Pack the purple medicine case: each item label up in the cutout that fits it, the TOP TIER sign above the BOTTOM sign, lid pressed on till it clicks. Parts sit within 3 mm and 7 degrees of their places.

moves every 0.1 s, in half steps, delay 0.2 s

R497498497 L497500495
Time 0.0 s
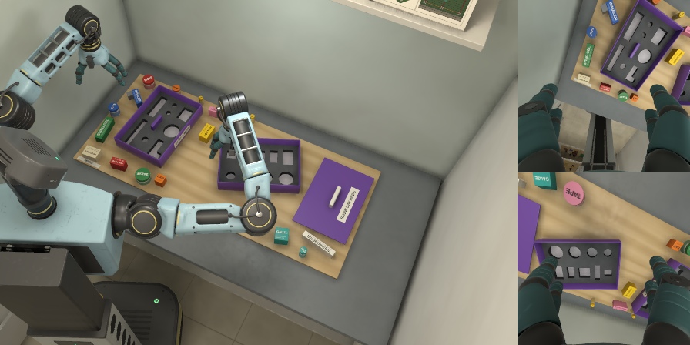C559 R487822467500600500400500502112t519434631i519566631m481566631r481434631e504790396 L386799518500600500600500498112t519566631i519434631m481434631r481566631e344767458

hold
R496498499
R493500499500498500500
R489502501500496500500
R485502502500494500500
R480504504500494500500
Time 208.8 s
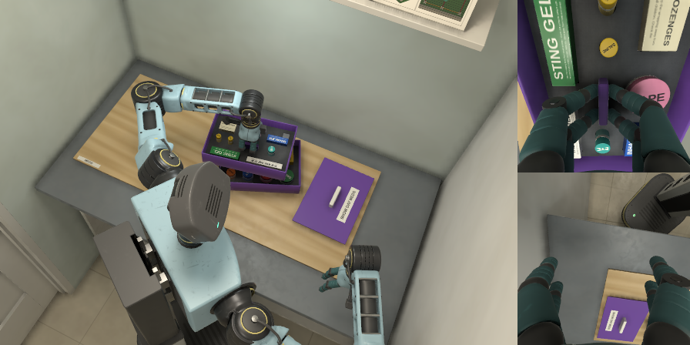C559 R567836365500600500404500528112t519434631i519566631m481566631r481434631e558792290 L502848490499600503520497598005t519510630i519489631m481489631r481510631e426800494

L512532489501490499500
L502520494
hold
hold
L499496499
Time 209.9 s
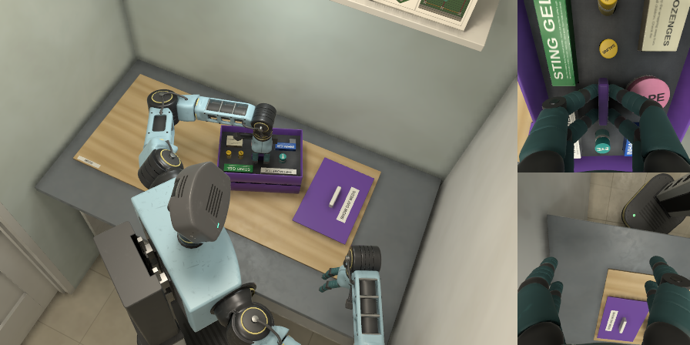C559 R567836365500600500404500528112t519434631i519566631m481566631r481434631e557792290 L509857486500600504504496600005t519510630i519489631m481489631r481510631e434807494

hold
hold
hold
L500496500504500501500
L501500501506500502500
L501502501
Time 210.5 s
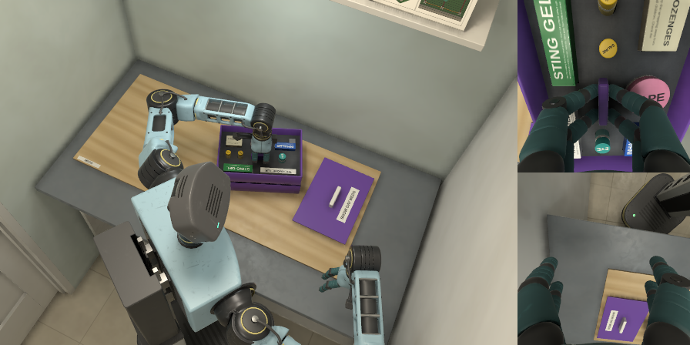C559 R567836365500600500404500528112t519434631i519566631m481566631r481434631e557792290 L509857486500600504504496600005t519510630i519489631m481489631r481510631e433806494

L500504500
L501502496
L502500491
L502498491
L501500496499500499500
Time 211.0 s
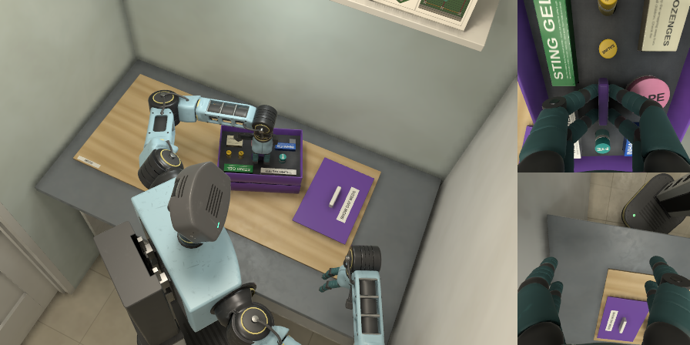C559 R567836365500600500404500528112t519434631i519566631m481566631r481434631e557792290 L509858486498600506504494600005t519510630i519489631m481489631r481510631e434807494

L499502499497500497500
L497506500494500498500
L497504500
hold
hold
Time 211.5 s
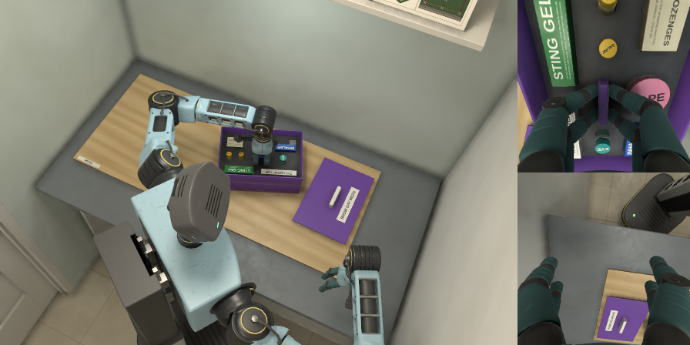C559 R567836365500600500404500528112t519434631i519566631m481566631r481434631e557792290 L510860486500600504504496600005t519510630i519489631m481489631r481510631e434807494

hold
L499500499t500484492i500528484m500527484r500473484
Lt500494498i500510496m500510496r500490496
Lt500501500i500499500m500499500r500501500
Lt500503500i500497500m500497500r500503500
Lt500504500i500495500m500495500r500505500
Lt500508500i500492500m500492500r500508500
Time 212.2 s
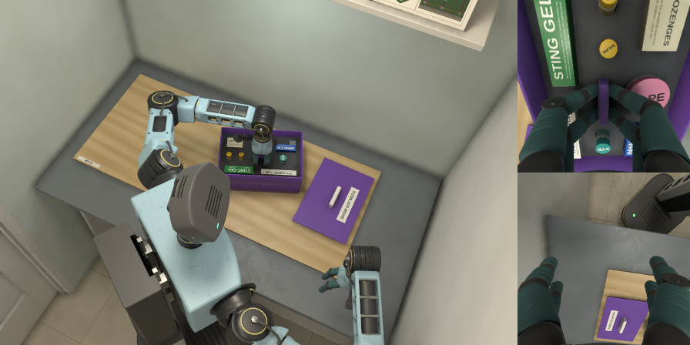C559 R567836365500600500404500528112t519434631i519566631m481566631r481434631e558792290 L510860486500600503504497600008t519511631i519488631m481488631r481511631e434807494

Li500494500m500494500
Lt500504500
L497496497i500499500m500499500r500502500
L499484499
L503470497500502500500
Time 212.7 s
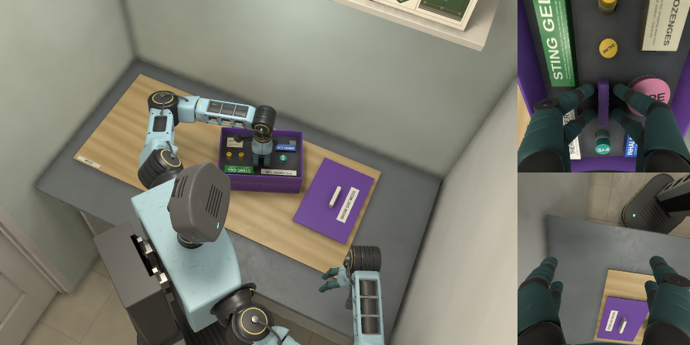C559 R567836365500600500404500528112t519434631i519566631m481566631r481434631e558792290 L510860486500600503504497600024t519520631i519480631m481480631r481520631e434808494

L519454490500518500500e524488506
L541444481500538500500e550496504
L569446468499564499500
L591454458499584499500t500501500i500499500m500499500r500501500
L606464453499598499500
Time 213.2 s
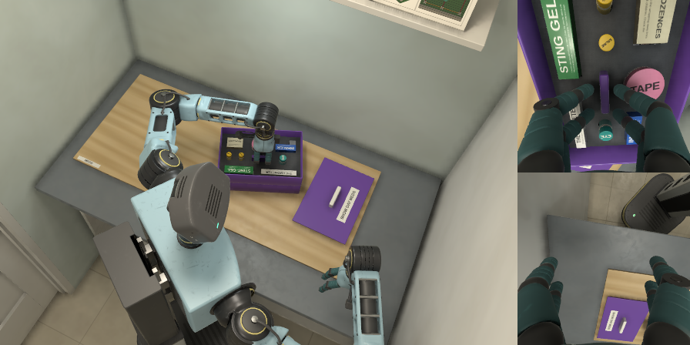C559 R567836365500600500404500528112t519434631i519566631m481566631r481434631e558792290 L511856485500600503509497600024t519520631i519480631m481480631r481520631e437806494

L613474448500604500500
L614484447500606500500
L614492447500606500500
L614500447500606500500
L614508447500606500500
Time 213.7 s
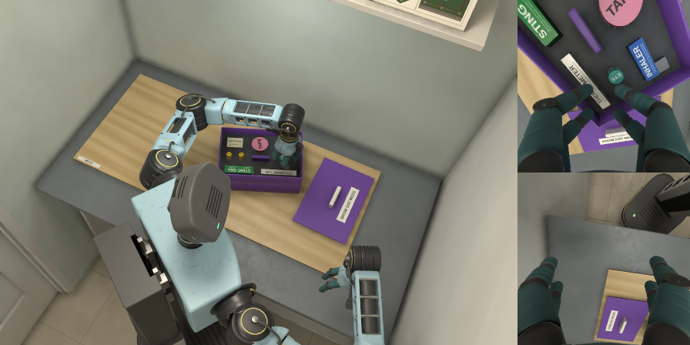C559 R567836365500600500404500528112t519434631i519566631m481566631r481434631e558792290 L532848476501600501567498574025t519521631i519479631m481479631r481521631e458808491

L614516447499606499500
L615526449499606499500
L613542451500604497500
L608560451501600499500
L590582459503586497500
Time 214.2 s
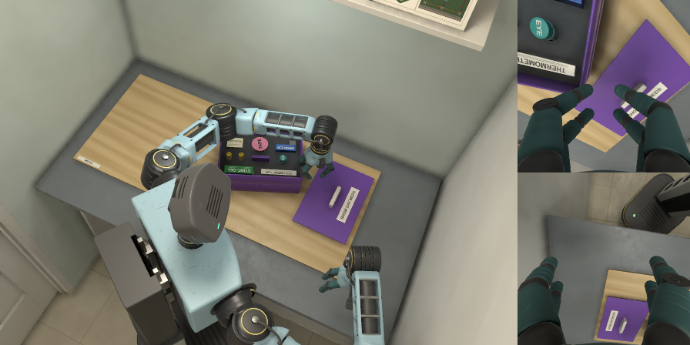C559 R567836365500600500404500528112t519434631i519566631m481566631r481434631e558792290 L552849467500600500598500519026t519521631i519479631m481479631r481521631e480806481

L569594468503566497500
L540590482501542496500
L521572492
L506546500
hold
